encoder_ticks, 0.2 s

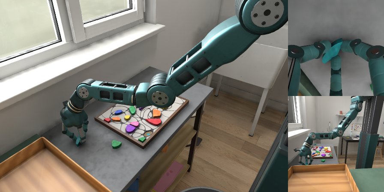R joints -24 34 57 15 -53 157, 569 247 799, 0 0 -100, -73 -68 0, 19, tips 0 -18 153, 15 9 152, -15 9 152. Torso joints 693. Base. Camera -17 576 1447, 49 -65 -58, -80 -60 -1
1771,2433,2692,2218,1445,3830,19,0,-18,153,15,9,152,-15,9,152,693,0,0,2048

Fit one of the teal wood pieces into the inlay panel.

1776,2423,2770,2210,1379,3845,4,0,-14,151,13,8,151,-11,7,151,693,0,0,2048
